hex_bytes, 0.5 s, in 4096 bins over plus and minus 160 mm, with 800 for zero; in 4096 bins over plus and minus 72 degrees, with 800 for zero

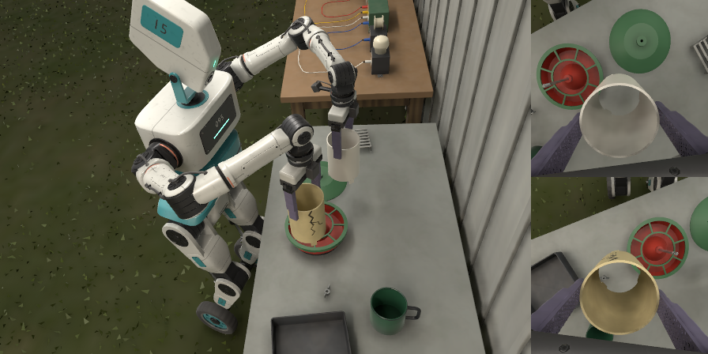R -20 934 802, 0 100 1, 59 -1 81, 104. L 115 969 1061, 0 100 1, 42 -1 91, 104. Base. Camera 2049, -10 71 69, 99 14 0

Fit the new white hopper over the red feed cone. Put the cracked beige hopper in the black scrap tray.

58631FA738097F98CD3A099E3195138008008003A0800800800
